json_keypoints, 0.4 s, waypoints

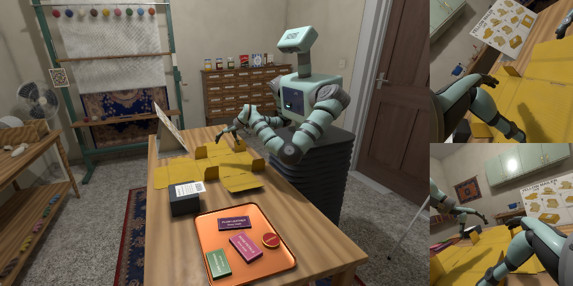R 356 -146 117, 27 89 -37, 95 -19 26, 81, tips 13 -25 95, 18 102 96, 3 102 98. L 473 -9 125, 6 -4 -100, -90 44 -7, 81, tips 13 17 100, 18 -98 100, 3 -98 101. Base. Camera 788 999 576, -22 -90 -39, -96 26 -6
{"right": {"points": [322.8, -252.9, 161.1, 307.8, -136.9, 104.3, 403.3, -155.5, 130.0], "thumb": [12.8, -25.1, 94.5], "index": [17.6, 101.7, 96.4], "middle": [3.4, 101.9, 98.0]}, "left": {"points": [465.3, -4.7, 244.8, 427.7, 12.7, 121.5, 517.8, -31.3, 128.8], "thumb": [12.9, 17.1, 99.9], "index": [17.6, -97.6, 99.5], "middle": [3.5, -98.3, 101.1]}, "base": [0.0, 0.0, 0.000]}

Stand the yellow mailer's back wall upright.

{"right": {"points": [322.2, -246.5, 147.4, 307.1, -130.5, 90.5, 402.6, -149.1, 116.1], "thumb": [12.8, -17.7, 99.2], "index": [17.6, 93.4, 101.3], "middle": [3.5, 94.1, 102.9]}, "left": {"points": [484.3, -37.7, 210.0, 438.4, -21.2, 89.4, 533.5, -53.9, 90.6], "thumb": [12.8, 9.7, 103.6], "index": [17.6, -88.1, 104.1], "middle": [3.5, -89.5, 105.5]}, "base": [0.1, -0.1, 0.000]}
